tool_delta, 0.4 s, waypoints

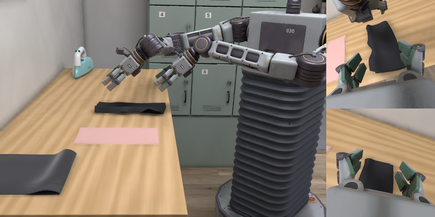R -212 381 1419, -74 67 2, 3 0 100, 94. L -5 379 1420, -75 66 3, 4 0 100, 94. Camera 1379, 1 33 95, 100 -2 0

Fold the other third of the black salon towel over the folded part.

R514505417500500500505 L515505418500500500505
